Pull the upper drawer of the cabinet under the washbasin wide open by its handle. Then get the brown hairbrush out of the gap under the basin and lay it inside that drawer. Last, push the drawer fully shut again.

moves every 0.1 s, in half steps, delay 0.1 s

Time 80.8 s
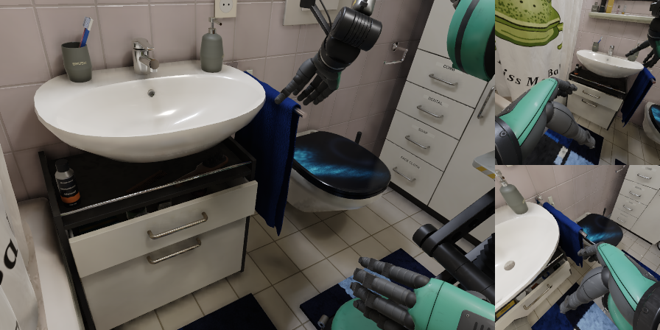C534 R530572427443582512548521585096t515488623i521606624m504606625r487607622l472604602e577471447 L559587318500564577595524480096t515512623i521394624m504394625r487393622l472396602e661591280

hold
R500504500497504501500t500506501i500494501m500494500r500494500l500496502e497512512
R496514498491510505500t500511501i500489501m500488500r500488500l500491504e492530530
R495528496483520507500t500511501i500488501m500488500r500488500e486542538
R494540495475528510500t500512500i500488500m500488500r500488500l500496502
R491550491469538514500t500512500i500489500m500488500r500489500l501494503
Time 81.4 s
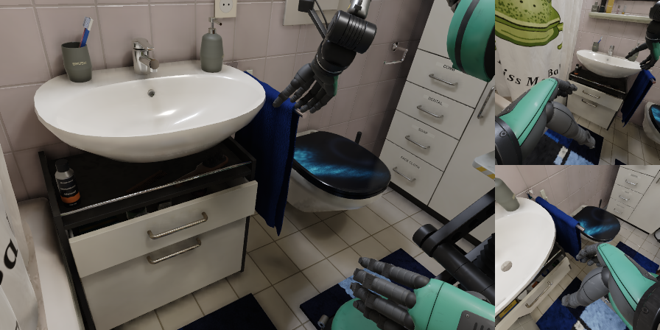C534 R529576426442581511555529578079t515500624i521593626m504594625r488594622l472596606e575476452 L559587318500564577595524480096t515512623i521394624m504394625r487393622l472396602e661591280

R490558489464546518500t500511500i500496500m500497500r500495500l501493503
R489564486460550518500t500501500m500499500l500492502
R490568484457554519500t500505500i500497500m500498500r500498500l500495501
R492566485456556521500t501519498i500488499m500492499
R494562484457556524500t499500500i500499500m500498500
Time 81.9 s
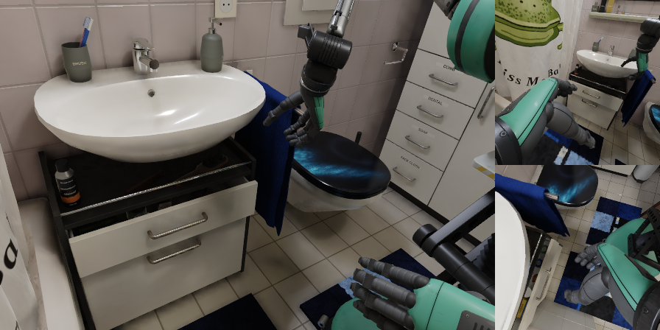C534 R526593422433573512573562529051t515516624i521581625m504584625r488585622l472587609e572492462 L559587318500564577595524480096t515512623i521394624m504394625r487393622l472396602e661591280

R496558485457556524500t500494500i500503500
R496554485460556523500m500502500
R494548486459556525500
R493542488461556526500
R489538490461558526500
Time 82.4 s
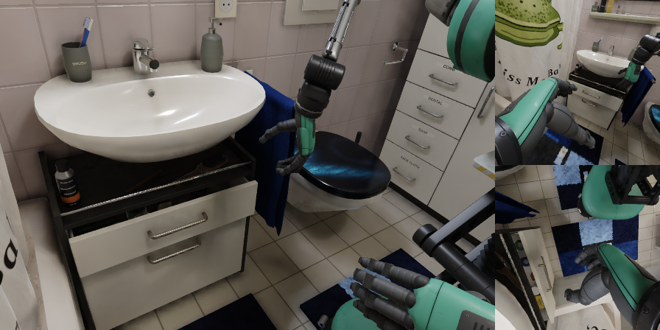C534 R524605420427565522560576475058t515510624i521584625m504584625r488584622l472586609e574504469 L559587318500564577595524480096t515512623i521394624m504394625r487393622l472396602e661591280

R486536491461558526500
R484534492461558526500
R481534493464558525500
R478534494464558525500
R477534493461558526500
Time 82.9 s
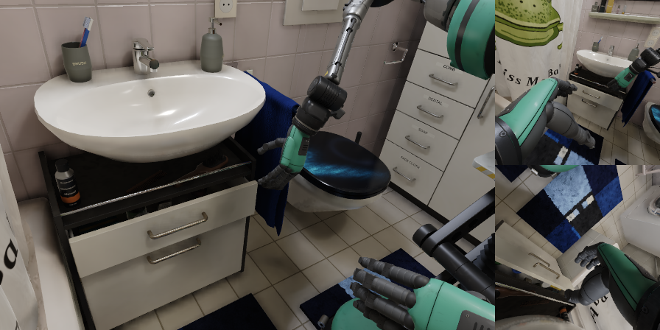C534 R520614418429559539519568429059t515510624i521584625m504584625r488584622l472586609e578516474 L559587318500564577595524480096t515512623i521394624m504394625r487393622l472396602e661591280

R474532494460558527500
R472534493460558527500
R471536495460556527500
R470538497459556529500
R472538498458554531500e527592491
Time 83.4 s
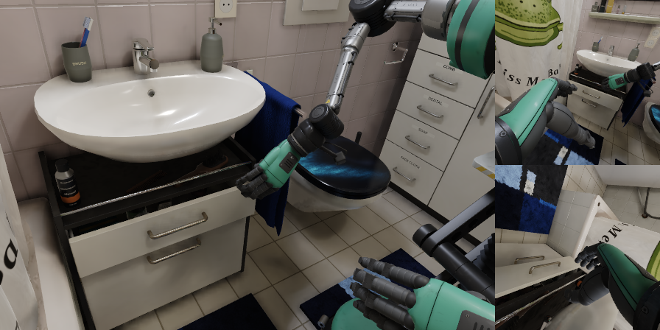C534 R513624417439560551465538414059t515510624i521584625m504584625r488584622l472586609e580533474 L559587318500564577595524480096t515512623i521394624m504394625r487393622l472396602e661591280

R474538499458554531500e535600483
R475538501458554531500e540600477
R473536500457554533500e541600466
R475538501457552533500
R474536503459552534500
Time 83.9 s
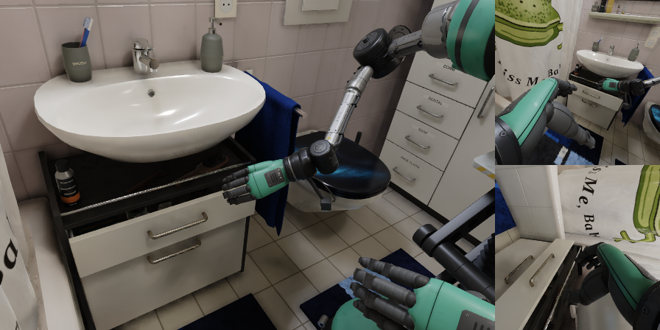C534 R507634416447565554424493435059t515510624i521584625m504584625r488584622l472586609e588557469 L559587318500564577595524480096t515512623i521394624m504394625r487393622l472396602e661591280

R473536505459552534500
R471534504457554533500
R468532507457552533500
R467528508459552534500
R463524513461552534500
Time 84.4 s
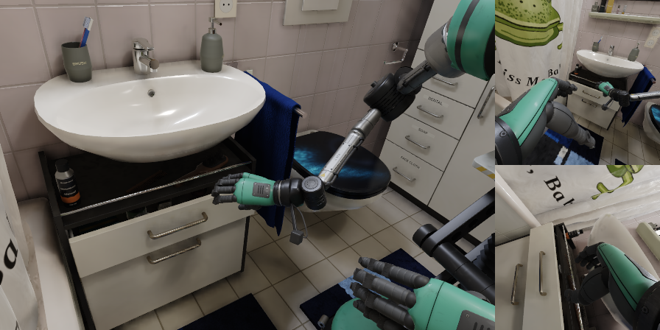C534 R500643416452571551413453484059t515510624i521584625m504584625r488584622l472586609e597579453 L559587318500564577595524480096t515512623i521394624m504394625r487393622l472396602e661591280

R459518516460552536500
R456512521460548536500e473528427
R456506523464544534500
R457500526467540531500
R463498522472536526500
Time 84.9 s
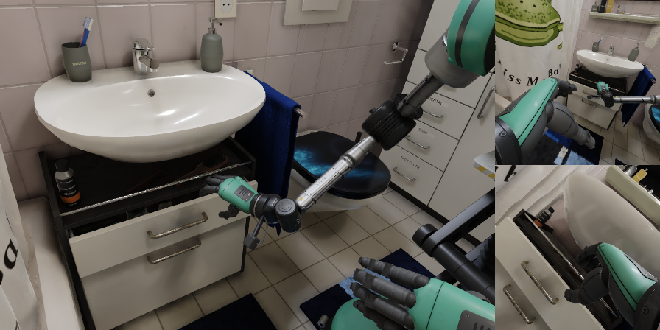C534 R488646420450573546436433537059t515510624i521584625m504584625r488584622l472586609e593589434 L559587318500564577595524480096t515512623i521394624m504394625r487393622l472396602e661591280

R471498519476530522500
R477498516482524518500
R483496512487518514500
R488496507491512509500
R493498505495506506500
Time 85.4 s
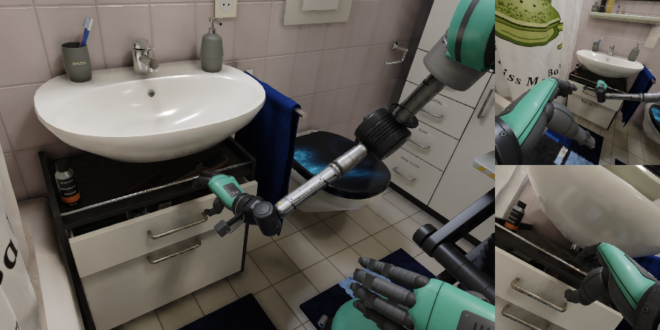C534 R482646424448573544458433561059t515510624i521584625m504584625r488584622l472586609e586590423 L559587318500564577595524480096t515512623i521394624m504394625r487393622l472396602e661591280

hold
hold
hold
R502506501 L500504500e501502494
R502520501501500498500e506524496 L500520500e502512481
R504540502e509548495 L500538500501500498500e505526471
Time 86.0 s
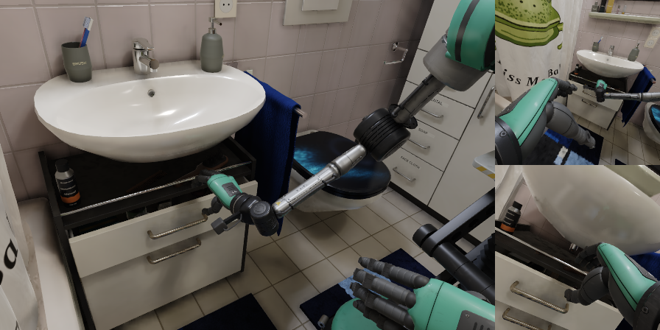C534 R481646425447573544460433563059t515510624i521584625m504584625r488584622l472586609e585590422 L559588318500564577595525480096t515512623i521394624m504394625r487393622l472396602e661591280

R503556499e510560494 L500552500e503538470
R499562502501500498500e506562492 L498558499e504542473
R499552502e507560495 L500552500e502542477
R502544501e507560499 L500546500e502542479
R502540501e509558500 L502542501e499542479
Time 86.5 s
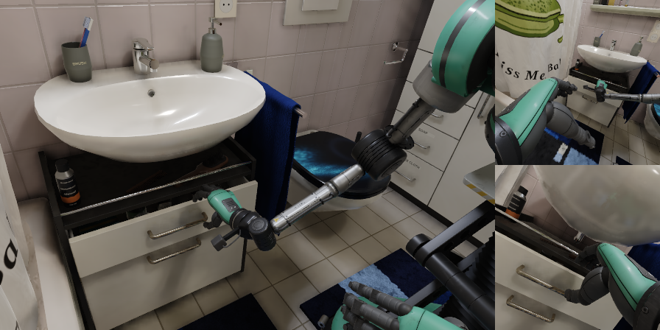C534 R482660425449573545459434563059t515510624i521584625m504584625r488584622l472586609e587604420 L559601318501563577595524480096t515512623i521394624m504394625r487393622l472396602e663600273

R499540502e507558499 L500540500e500542478
R497538501e509558500 L500538500e498540477
R498534499499500502500e511560496 L500534500e497540474
R498522499e515560496 L502524501e494538471
R498506499e513542495 L502508501499500502500e496522471
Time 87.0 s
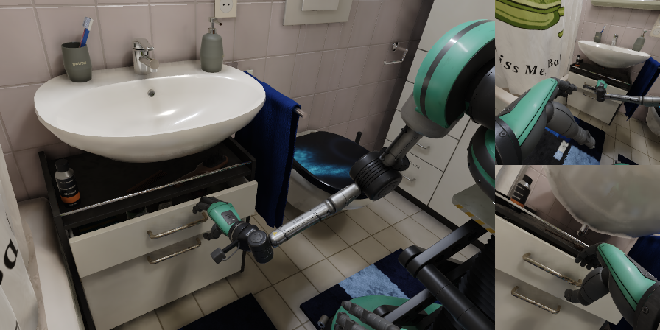C534 R482670425449573544459434563059t515510624i521584625m504584625r488584622l472586609e589619420 L559611318500563577595524480096t515512623i521394624m504394625r487393622l472396602e662610268

R497496501501500503500e507518495 Le498504481
Re500500496
L502500501
hold
Rt500502500i500499500m500499500r500498500l500499500
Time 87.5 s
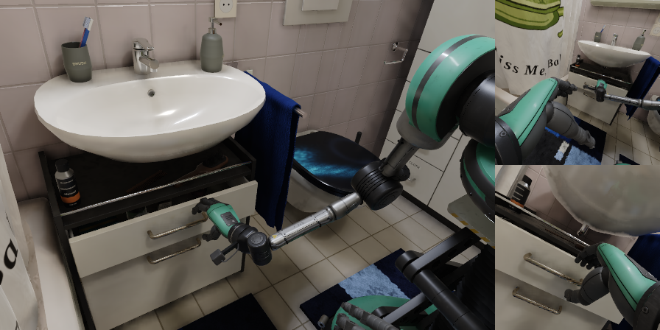C534 R481670425447573544460433563059t515510624i521584625m504584625r488584622l472586609e591624419 L559612318500564577595525480096t515512623i521394624m504394625r487393622l472396602e662612264

R494508504t500506500i500495500m500495500r500495500l500496500
R487516509r500495500l500496500
R478528514t500505500i500495500m500495500r500495500l500496500
R471536519t500504500i500495500m500495500r500495500l500496500
R471538519i500495500m500495500r500495500l500496500
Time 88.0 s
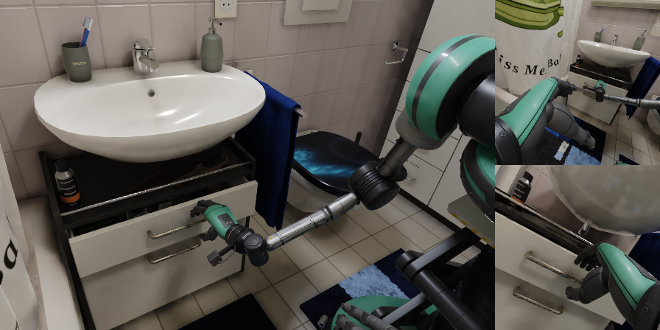C534 R478675427448573545460433563047t515516624i521578626m504578625r488578622l473581609e586623418 L559612318500564577595524480096t515512623i521394624m504394625r487393622l472396602e662613264

R475534519t500503500i500495500m500496500r500495500l500496500
R479528516t500504500i500495500m500496500r500495500l500496500
R482524514i500495500m500496500r500495500l500496500
R489514508t500504500i500494500m500496500r500495500l500496500
Rt500504500i500494500m500496500r500495500l500496500
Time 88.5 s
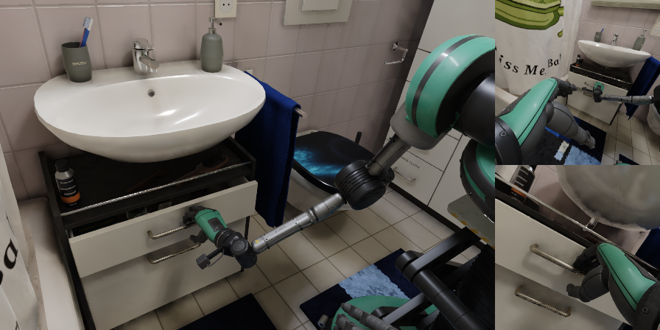C534 R472682431448572545461433563035t515521624i521571626m504572625r488571622l472575609e578622415 L559612318500564577595524480096t515512623i521394624m504394625r487393622l472396602e662612264

Rt500504500i500494500m500496500r500495500l500495500
Rt499504500i500500499m500496501r500495500l500495500
Rt499504500i500501499m500496500r500495500l500495500
Rt500505500m500495500r500499500l500497500
Rt500505500m500495500l500500499
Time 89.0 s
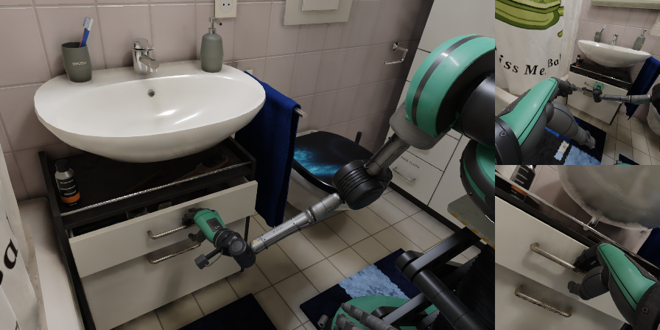C534 R471682432448573545460433563024t515527624i521568625m504565626r488564622l472568610e578621415 L559612318500564577595524480096t515512623i521394624m504394625r487393622l472396602e662613264

Rt500505500i500501500m500499500
Rt500505500m500501499
Rt500504500 L500500500
Rt500504500i500501500
Rt500504500
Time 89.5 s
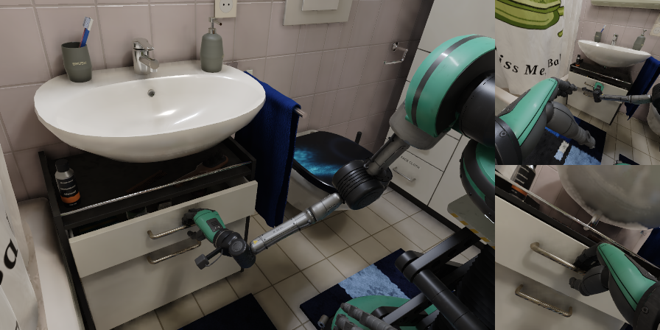C534 R471683432448573545460433563017t515535624i521569625m504564625r488564622l472569609e578621415 L559612318500564577595524480096t515512623i521394624m504394625r487393622l472396602e662613264

Rt500504500
R504500495t500504500
R509500486t500504500
R517500475r500498499l500500501
R527498458t500503498i500498499m500498499
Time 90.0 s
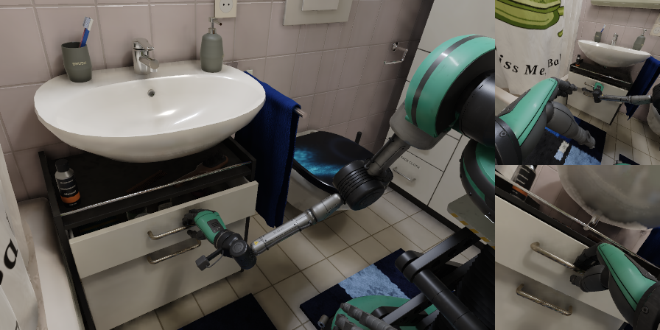C534 R472683430448573544460433563011t515541625i521570625m504565625r487565622l472570609e578621415 L559612318500564577595524480096t515512623i521394624m504394625r487393622l472396602e662613264

R539498443t501509496i500494499m500496499r500497499
R545498431t502515493i500491498m500494498r500496499l501498500e532510489
R549498426499500502500t501513494i499491498m500494498e524506496
R549496422r500496499e516504499
R551496422l499499499e514502494
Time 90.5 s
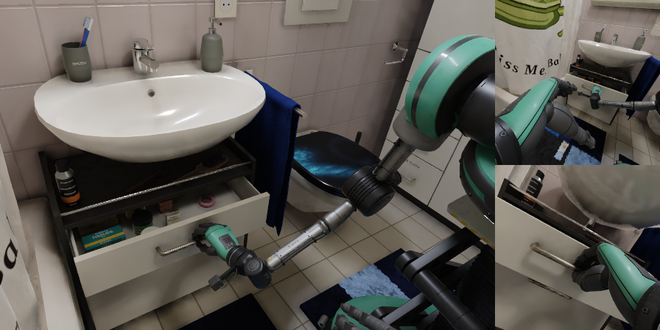C534 R482683415447573544460433563003t516547622i521567625m504564625r487564622l473570610e584624413 L559612318500564577595524480096t515512623i521394624m504394625r487393622l472396602e662613264

R551496422500500500500e510502489
R549496426e513502482
R543496434l500499500
R537496447
R528496460
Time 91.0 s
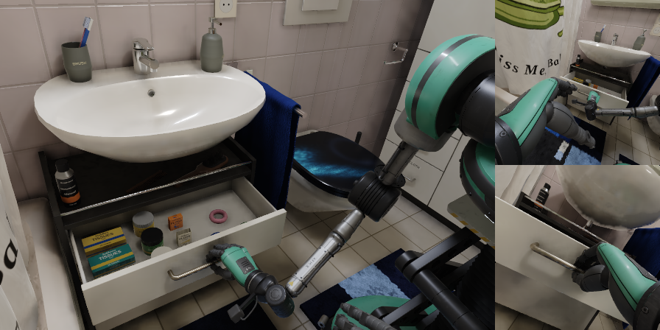C534 R493683398447573544460433563003t516547622i520567625m504563625r487563622l472569609e587624409 L559612318500564577595524480096t515512623i521394624m504394625r487393622l472396602e662612264

R518496476
R510496489t501512495
hold
hold
R508484493t501510496i500494499
R514472485t500504498i500497499m500499499r500499500
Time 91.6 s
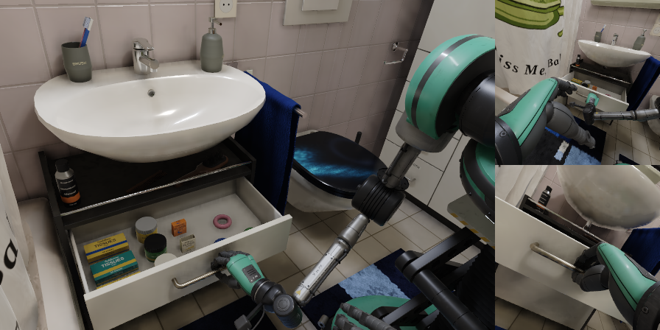C534 R496683393447573544460433563003t516547622i520566625m504563625r487563622l472569609e589625406 L559612318500564577595524480096t515512623i521394624m504394625r487393622l472396602e662612264

R519454480497502501500t500500499i500501500m500501500r500501500l500501500
R522436477496500500500t500501499i500501500r500500499l500502500
R524422492492502498500t500498500i500503501m500501500r500501499l500503500e525500541
R523412511488502497500t499483502i500509501m500507500r500507500l500507500e527498555
R524402529485502495500t499476502i500515500m500513500r501511500l501510500e532496562
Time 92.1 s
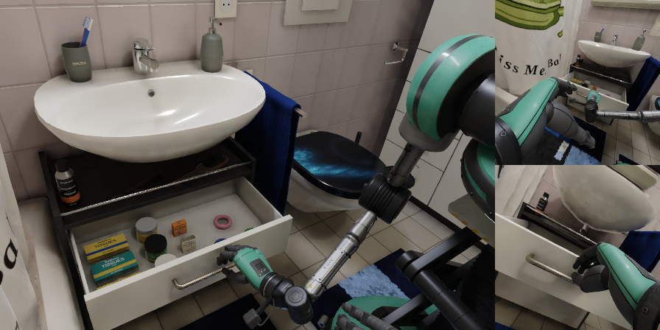C534 R501671389448575541459436565006t516545622i521568625m504564625r487564622l472570609e594625411 L559612318500564577595525480096t515512623i521394624m504394625r487393622l472396602e662612264

R521402548483502494500t500474502i500518500m500516500r501512500l500516500
R516422572481502493500t500477501i500518500m500517500r501514500l500515499
R511446596483502494500i500511500m500510500r500512500l500509499
R506468612484502497500i500503500m500503500l500502500
R502480616486502498500i500498500l500499501e537464580
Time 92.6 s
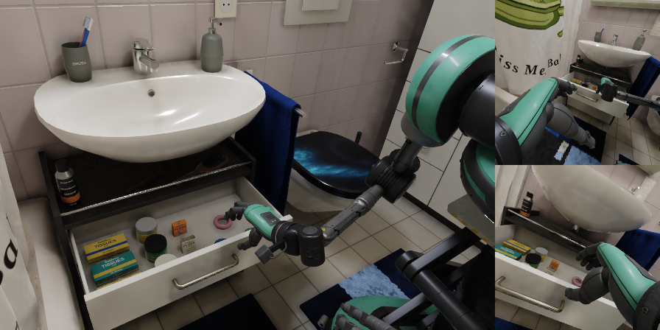C534 R506651403453583529456449574063t515511625i521592626m504586625r488584622l472591608e603623428 L559612318500564577595524480096t515512623i521394624m504394625r487393622l472396602e662613264

R502486616487502496500i500496500l500497501e534460576
R502486616487502496500t500499500i500496500e535456570
R503486617487502496500i500496500e539456561
R503486617487502496500e538454554
R504488615487502496500e537454547
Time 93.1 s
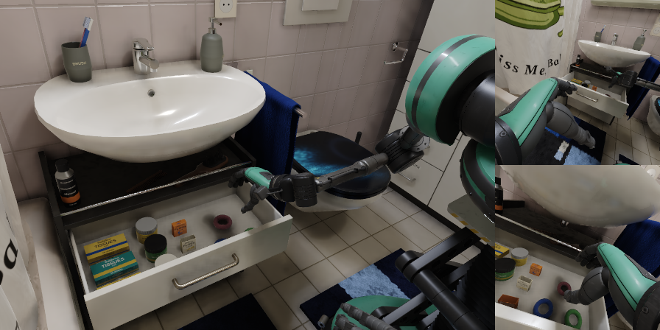C534 R506647432456588518455462581064t515508625i521588625m504586625r488587622l473588609e613612447 L559612318500564577595524480096t515512623i521394624m504394625r487393622l472396602e662613264

R502486614487502496500e534456539
R502486610488502497500e529460532
R502488601488502497500e523466527
R503492577e515474520
R501494549495500497500
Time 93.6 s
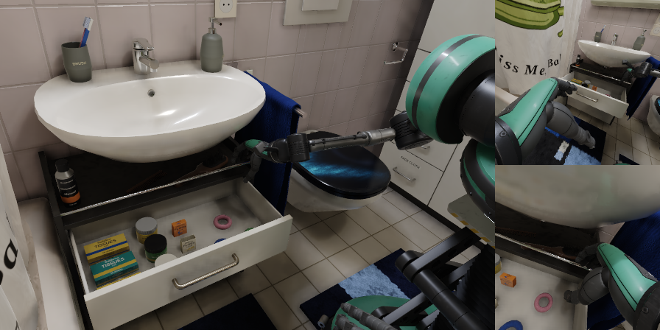C534 R507645459460591507455474585063t515508625i521586625m504586625r488587622l473588609e621601457 L559612318500564577595524480096t515512623i521394624m504394625r487393622l472396602e662612264

R501496525
R500498509
hold
hold
R496502505500502504500
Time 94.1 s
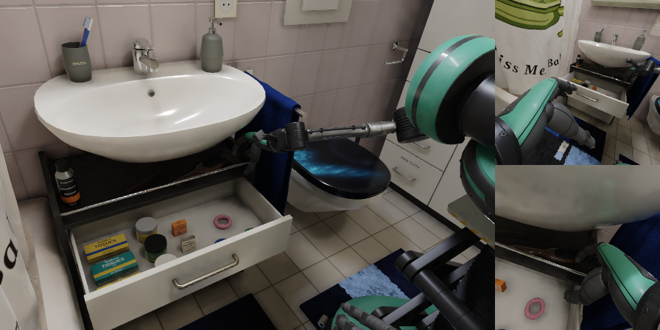C534 R507644466461592505454476586063t515508625i521586625m504586625r488587622l473588609e622599459 L559612318500564577595524480096t515512623i521394624m504394625r487393622l472396602e662613264

R489502513500502509500
R480504524498502517500
R473506533498500521500
R469508536499502526500
R466506537500502527500
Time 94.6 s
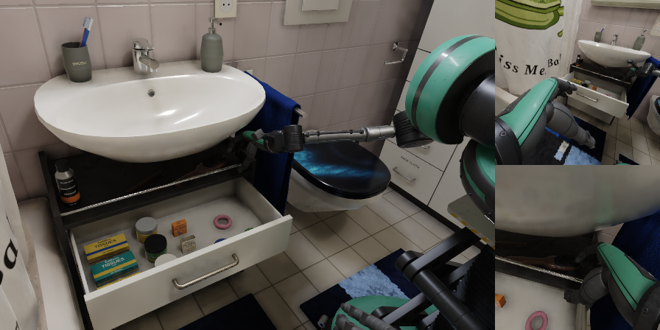C534 R502645471450587504458472586063t515508625i521586625m504586625r488587622l473588609e622601457 L559612318500564577595524480096t515512623i521394624m504394625r487393622l472396602e662613264

R467508535500502527500e489522481
R469510536499500524500e485522481
R468512534500500522500e480526477
R467514531502500519500
R465516525504498515500
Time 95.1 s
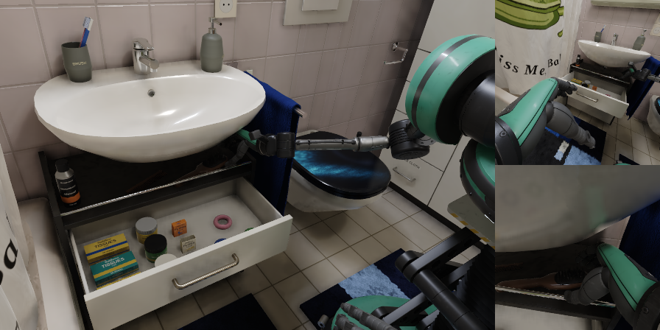C534 R492647480433574504466464587063t515508625i521586625m504586625r488587622l473588609e619607451 L559612318500564577595524480096t515512623i521394624m504394625r487393622l472396602e662613264

R466518519504496511500
R469520514505494504500
R472520511503494499500
R477518507499490493500
R485518504495488491500
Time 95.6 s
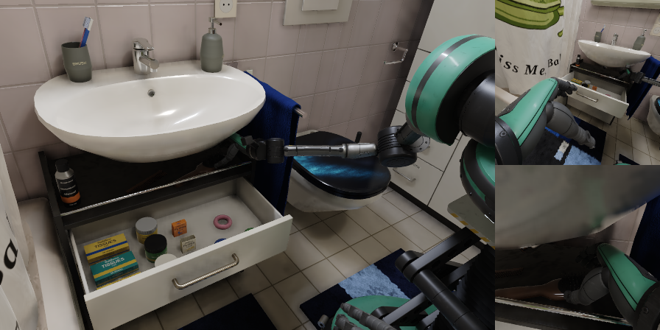C534 R484651485429570503464460584063t515508625i521586625m504586625r488587622l473588609e611612448 L559612318500564577595524480096t515512623i521394624m504394625r487393622l472396602e662613264

R493514501494490490500
R498512499495494493500
hold
hold
hold
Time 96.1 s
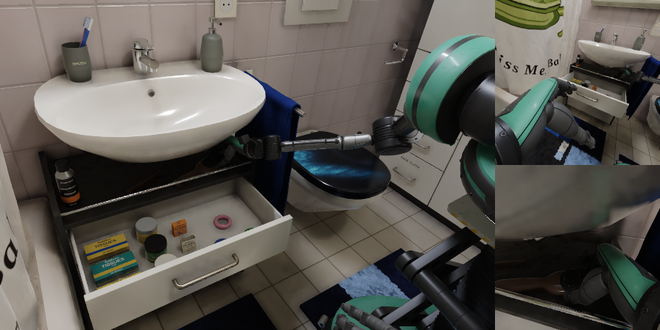C534 R483655484433574496457465583063t516508625i521586625m504586625r488587622l473588609e608607454 L559612318500564577595524480096t515512623i521394624m504394625r487393622l472396602e662613264

Rm500499500
Rt499505500i500494500m500494500r500494500l500495500
R496502498t499510500i500489500m500488500r500489500l500489500
R495502497t499511500i500489500m500488500r500488500l500490500
R495502497t499510500i500488500m500489500r500499500l500490500
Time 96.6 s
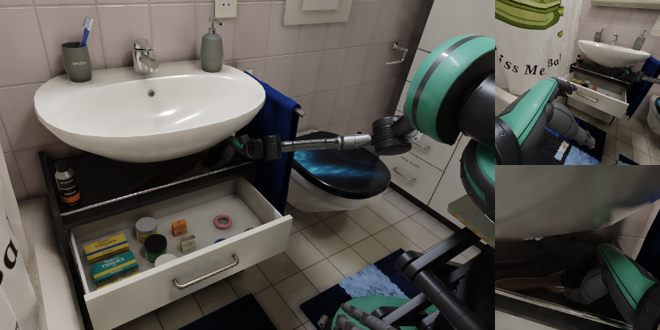C534 R482655484433574496457465583049t516513625i521578626m504577626r488580622l472581610e608607454 L559612318500564577595524480096t515512623i521394624m504394625r487393622l472396602e662613264

Rt498498500i500494500m500499500r500503500l500496500
Rt498500499i500499500m500498499r500499499l501496500
Rt498509498i500497499m500496498r500499499l502493500
Rt499518497i500492498m501494498r500498500
Rt500524495i500489497m501493498r500497500
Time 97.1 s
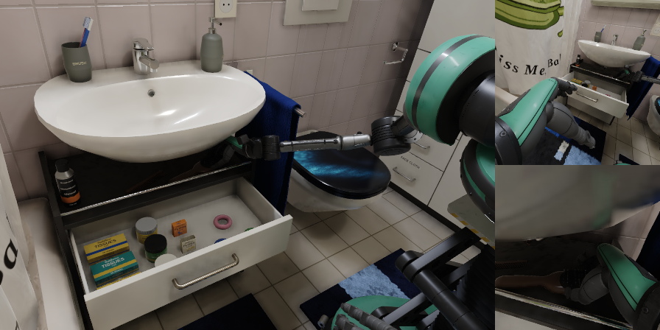C534 R482655484433574496457465583043t517514624i521571625m504573625r488578621l471575610e607607454 L559612318500564577595524480096t515512623i521394624m504394625r487393622l472396602e662613264

Rm500493498
Rt499525495i500488497m500491498r500497500l501494500
hold
R501504498t500523495m500491498r500497500
R506498496499502502500
